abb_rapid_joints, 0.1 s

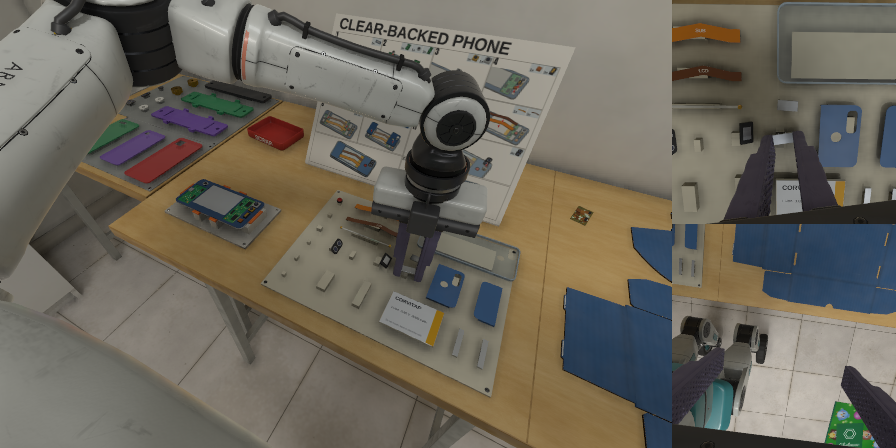R joints 170 58 -122 107 -41 115 -132, 279 -304 1199, 0 0 -100, 0 -100 0, 128. L joints 105 22 -111 95 103 -74 77, 461 79 875, 0 0 -100, 16 -99 0, 21. Torso joints 317. Base. Head 28 46. Camera 141 38 1287, 61 33 -72, 47 -88 0
T_ROB_R: MoveAbsJ [169.5,57.6,-122.4,106.7,-41.4,115.2,-131.6], vmax, fine, tool0;
T_ROB_R: g_MoveTo 128.0;
T_ROB_L: MoveAbsJ [105.0,22.4,-110.7,94.9,103.2,-74.3,77.1], vmax, fine, tool0;
T_ROB_L: g_MoveTo 20.7;
Set_torso [316.5];
Set_base [0.0,0.0,0.0];
Set_head [28.0,45.9];

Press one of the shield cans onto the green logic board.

T_ROB_L: MoveAbsJ [105.4,22.5,-110.3,94.9,103.5,-74.9,76.6], vmax, fine, tool0;
T_ROB_L: g_MoveTo 0.0;
Set_base [0.1,0.0,0.0];
